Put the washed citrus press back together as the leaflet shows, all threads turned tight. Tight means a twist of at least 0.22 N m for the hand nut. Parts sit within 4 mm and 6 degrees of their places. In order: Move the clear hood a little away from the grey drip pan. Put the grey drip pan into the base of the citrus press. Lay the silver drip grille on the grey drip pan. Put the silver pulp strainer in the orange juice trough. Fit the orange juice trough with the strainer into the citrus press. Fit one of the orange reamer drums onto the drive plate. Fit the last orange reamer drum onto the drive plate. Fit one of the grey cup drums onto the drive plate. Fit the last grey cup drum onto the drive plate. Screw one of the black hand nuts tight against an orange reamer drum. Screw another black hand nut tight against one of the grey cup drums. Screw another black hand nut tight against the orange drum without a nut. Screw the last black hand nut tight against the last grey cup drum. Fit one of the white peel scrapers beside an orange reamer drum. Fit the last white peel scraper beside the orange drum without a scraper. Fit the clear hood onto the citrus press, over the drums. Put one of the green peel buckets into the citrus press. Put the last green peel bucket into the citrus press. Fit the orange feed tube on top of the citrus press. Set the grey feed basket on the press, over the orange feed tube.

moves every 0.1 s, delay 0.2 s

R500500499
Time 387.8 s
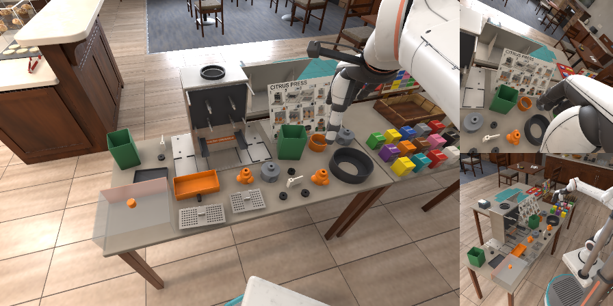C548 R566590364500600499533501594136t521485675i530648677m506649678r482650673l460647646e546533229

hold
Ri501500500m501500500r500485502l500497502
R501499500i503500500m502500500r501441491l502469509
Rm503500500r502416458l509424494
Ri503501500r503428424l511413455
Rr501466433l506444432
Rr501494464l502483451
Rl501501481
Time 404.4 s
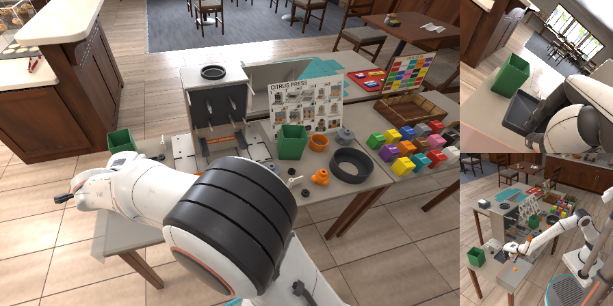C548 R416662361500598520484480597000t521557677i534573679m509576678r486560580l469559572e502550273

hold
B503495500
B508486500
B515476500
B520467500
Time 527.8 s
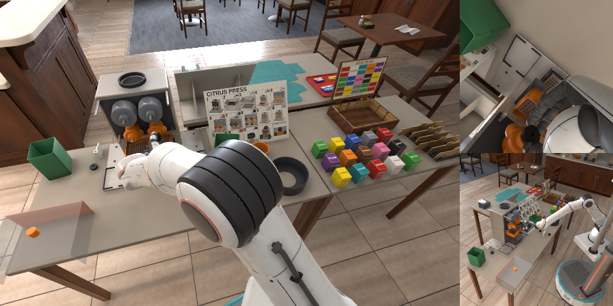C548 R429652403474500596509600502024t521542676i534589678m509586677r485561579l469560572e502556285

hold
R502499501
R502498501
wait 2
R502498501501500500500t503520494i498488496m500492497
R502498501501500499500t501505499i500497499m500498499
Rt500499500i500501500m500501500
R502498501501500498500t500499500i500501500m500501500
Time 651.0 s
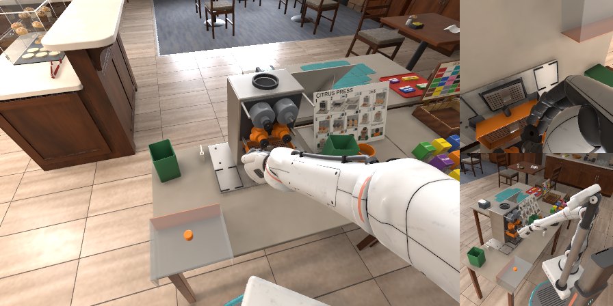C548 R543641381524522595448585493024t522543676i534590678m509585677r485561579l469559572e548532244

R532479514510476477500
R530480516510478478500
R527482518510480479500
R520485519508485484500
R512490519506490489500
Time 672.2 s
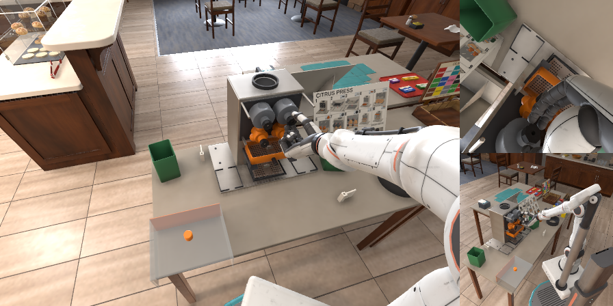C548 R556628402473499596499600501040t521536676i534596678m509597678r486557593l469555585e551533258

Rt500504500i500495500m500495500
Rt500504500i500495500m500495500
Rt500504500i500500499m500495500
R500499499t499500500i500501500m500495500
Rt500502499i500497499m500499499
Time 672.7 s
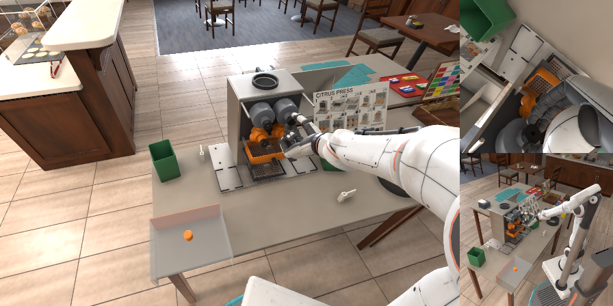C548 R556628402473499596499600501028t522541677i534591678m509589678r486557593l469555585e551533258

Rt501514496i499490498m500494497r500500498l501500498
Rt502523494i498487497m499490495r500500496l501501496
Rr500500496
R500499499498500508500t502521494i498488497r500500496l501501496
R500499499495500519500t503521494m500490496r500500496l501501497
R501500499493499526500t503524493i498486496m500489496r500500496l501501497
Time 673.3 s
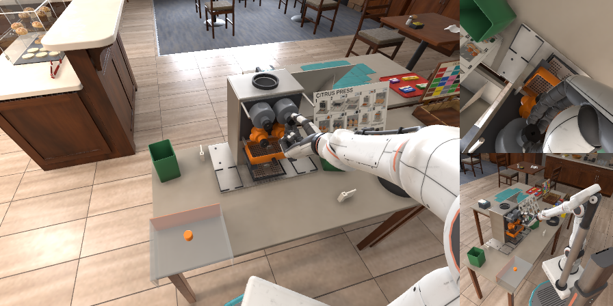C548 R556628402473499596498600500025t521543676i534590678m508588677r486557590l470556581e551533259

R501500499492499529500t503527491i498484495m500487495r500501496l500501497
R501500499490499536500t503529490r499501496l500501497
R501500499489499542500r499501496l500501497
R501501499488498547500i497485495r499501496l500501497
R501501499488498550500
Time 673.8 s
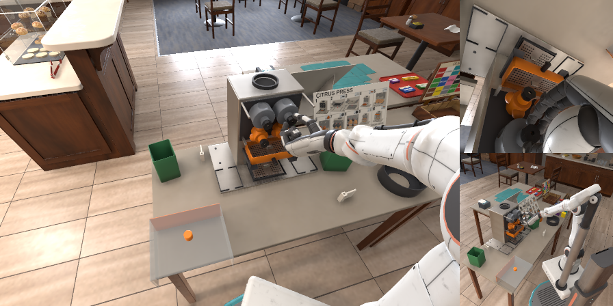C548 R556628402474500597444582485024t521543676i535589678m509587677r486558584l470558576e558535269

R500501499488498550500t505530490r500502498l500501498
R500502499489499550500
R499502499489499551500
R499502499489499550500r499502499
R499502498490499547500
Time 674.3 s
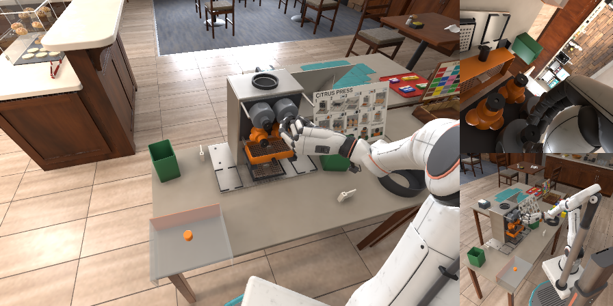C548 R556628402474502596404498474024t520543676i534589678m509587677r486560580l469560573e572547289

R498502498491499544500
R498502498492500541500
R498501498492500538500
R497501498492500537500
R497501498492500536500
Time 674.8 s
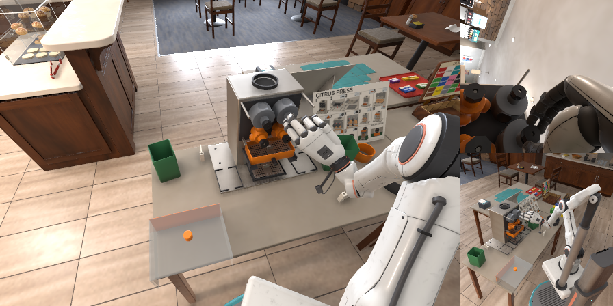C548 R557628402473502596438423484024t520543676i534589678m509587677r485561579l469560572e576559303

R497500498492500535500
R497500498492500536500
R497500499491500540500t507530490i497485495
R497499499489500543500
R497499498488500545500
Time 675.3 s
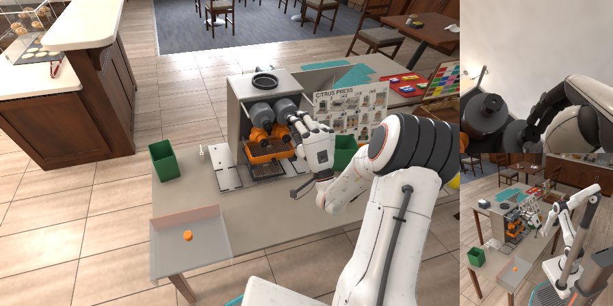C548 R557628402472500596502400501024t520543676i534589678m509587678r485561579l469560572e567563310

R497498498488501546500
R497498499488501544500
R497498499488500541500
R497497498488500539500
R498497499488500538500
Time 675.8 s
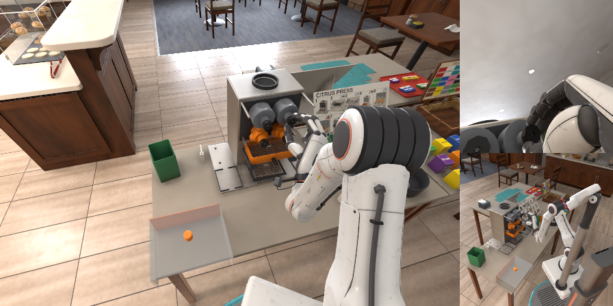C548 R557629402472499596575437521024t520543676i534589678m509587677r485561579l469560572e550554304

R498497499488500537500
R498497498490500530500
R498497498494500516500
hold
hold
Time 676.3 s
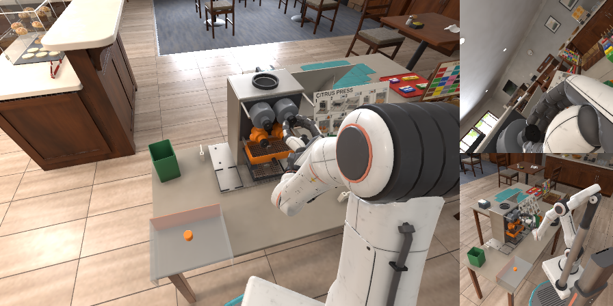C548 R557629402473498596596499527024t521543676i534590678m509587677r485561579l469560572e545542287

Rt506525492i498485496m500490496
R499497499500500498500t502511497i499494498m500496498
Rt500499500i500501500m500501500
R499496499501500498500
R499497499502500494500t500498500i500501500m500501500
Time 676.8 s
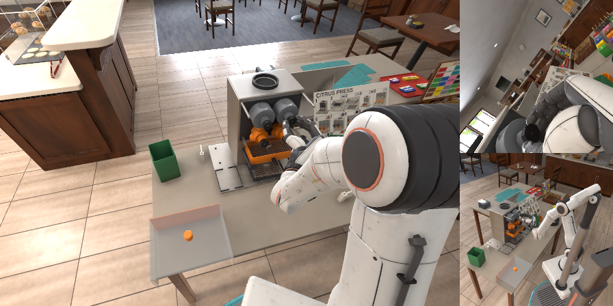C548 R557629402473500596596499527025t521543676i534591678m509588678r485561579l469560572e545542286

R499498499503500489500t500498500i500502500m500501500
R500498499506500478500t500495500i500504500m500504500r500500501l500500501
R501498500510500467500i499505499m500507499r500499502l500500504
R501500500512500463500i500503499m501506499r500497509l501497507
R501501499512500461500i500501500r500498506l502496508
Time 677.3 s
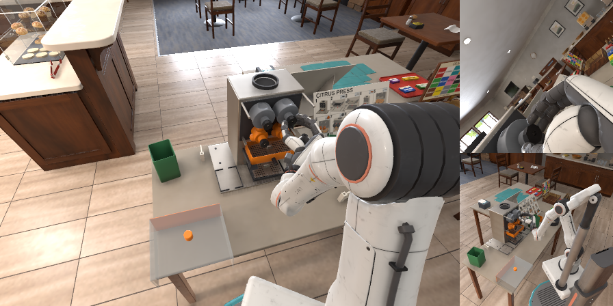C548 R556628402473500596593473526035t521538676i534595678m508593678r485561580l468560573e547547296

R501501498512500460500m500501500r501496506l501497506
R501500499514500457500t501500500m500499500r501498505l500500502
R501500500515500453500l500500503
R502501499515500453500r500500503
R503500498513499458500r499501502
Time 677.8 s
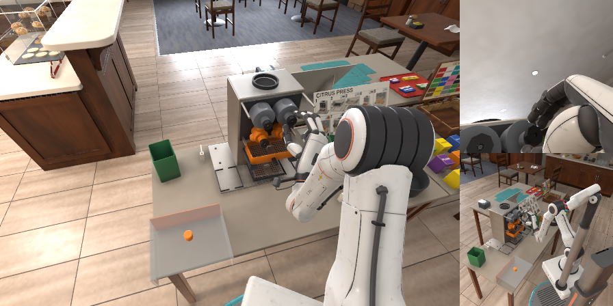C548 R556628402473501596545412513040t521536676i534597678m509597677r486556590l469556581e561561310

R502500499512499462500m500500501r499501502l501500501
R501499499511499464500
R502500499510500464500
R502499498510500464500r500500501
R502499498510500463500
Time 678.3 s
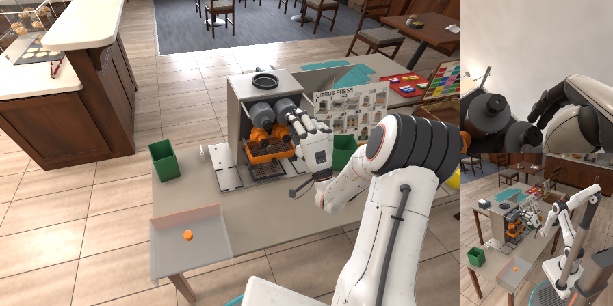C548 R556628402473499596471405491039t521537676i534597678m509597678r486557593l470556584e574563307

R501499498509500462500
R501499498509500462500
R501499498510501459500
R501499499511501455500
R501498499512501451500
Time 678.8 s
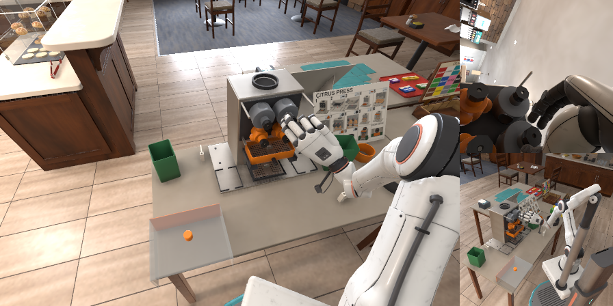C548 R556628402473498596418449475039t522536676i534597678m509597678r486557594l470556584e576554297

R501498499512501448500
R501498499512501447500
R501498498512502447500
R501498498511502449500
R500497498511502451500
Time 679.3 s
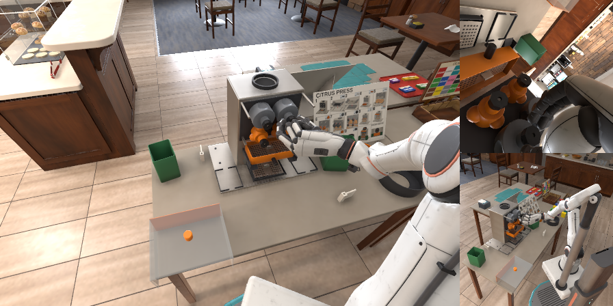C548 R556628403472497596412542476039t522536676i534597678m509597678r486557594l470556584e565540278

R500497499510502455500
R500498499508502462500
R500499499506503469500
R500499499506503472500
R500499498505502476500
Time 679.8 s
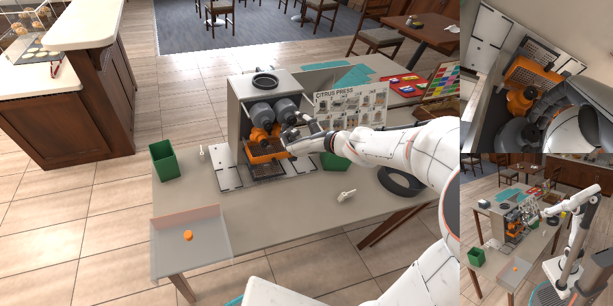C548 R556628403471498596472596494039t522536676i534597678m509597678r486557594l470556584e553533262

R501500498502501487500
R501501498500501496500
hold
hold
R500499499t500503501i500496500m500495500
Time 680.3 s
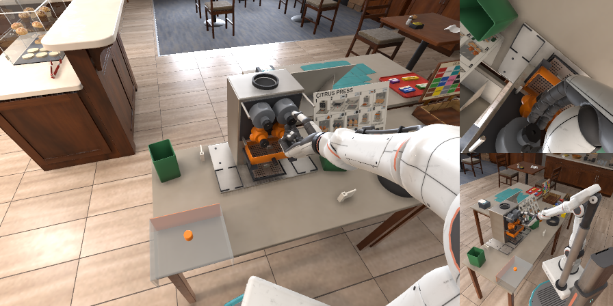C548 R556628402472500596500600501039t522536676i534597678m509597678r486557594l470556584e551533259

Rt500504501i500495500m500494500
Rt500504500i500494500m500494500
Rt499506500i500494500m500494500
Rt499506500i500498500m500494500
Rt499500500m500498500
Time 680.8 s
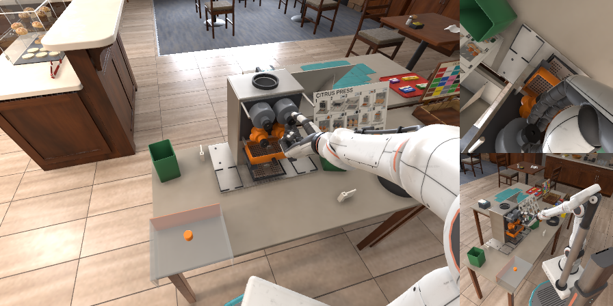C548 R556628402472500596500600500030t522540677i534592678m509591678r486557594l470556584e551533258

Rt501509497i499494498m500496497r500500499l500500499
Rt502520493i498488496m499491495r500500496l500500496
Rt503523493i498488496m499489495l501500496
Ri498488497r500500496l501501496
R500499499500500504500t503522494i498488497r500500496l501501496
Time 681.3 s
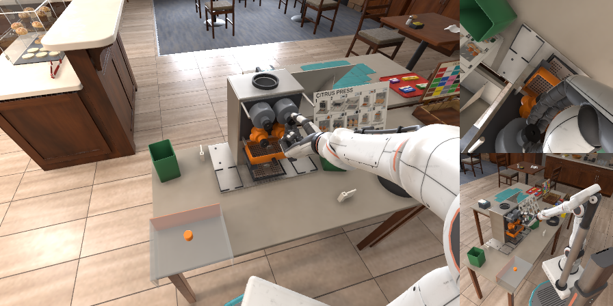C548 R556628402472500596500600500025t521543676i534590678m509588677r486557591l470556581e551533258

R500499499497500514500t503523493i498487496r500501496
R501499499494500523500t503524493m500489496r500501496l501501497
R501499499492499526500t503527491i498485495m500488495r500501496l500501497
R501500499492499530500t504530490i497484495m499487495r500501496l500501497
R501500499490499538500r500501496l500501497
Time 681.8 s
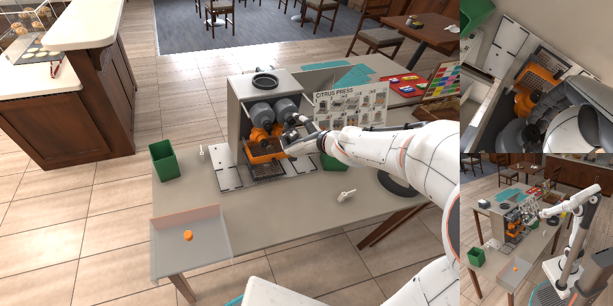C548 R556628402473500596471595492025t521543676i534590678m509587677r486557585l470558576e553533262

R501500499489499544500i497484495l500501497
R501501499488499547500m500488495r499502498
R500501498488498549500
R500501498488498551500
R500501498489499551500t504531489r500502499
